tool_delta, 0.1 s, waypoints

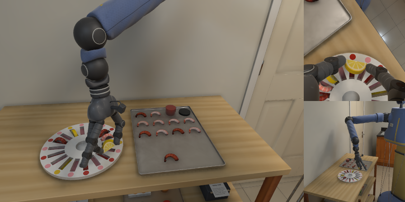R -124 474 530, 13 98 -15, -52 -6 -85, 87, tips 0 -29 177, 15 126 155, -15 35 179. Base. Camera 567, 2 49 87, 100 -3 0

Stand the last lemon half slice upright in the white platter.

R458537498505479482486t500504499i500500500m500493499 B500500501
